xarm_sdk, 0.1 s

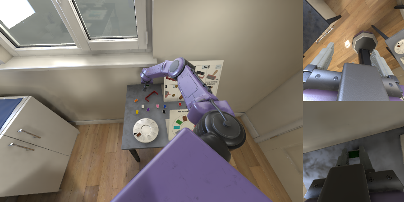R 642 -487 26, 30 -28 -91, -69 -73 -1, 29. L 468 310 437, 0 0 -100, 0 -100 0, 94. Base. Head -42 54. Camera 105 -49 736, 44 -39 -81, -67 -74 0
right.set_servo_cartesian([642.1, -486.7, 25.9, -179.6, -24.4, -43.5])
right.set_gripper_position(263)
left.set_servo_cartesian([468.2, 310.2, 436.8, -180.0, 0.0, 0.0])
left.set_gripper_position(850)
base.move(0.0, 0.0, 0.0)
head.move(-41.9, 54.0)

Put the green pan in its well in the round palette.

right.set_servo_cartesian([634.1, -476.4, 48.7, -180.1, -24.4, -45.8])
right.set_gripper_position(228)
left.set_servo_cartesian([468.0, 310.3, 436.9, -180.0, 0.0, 0.0])
head.move(-41.8, 54.0)
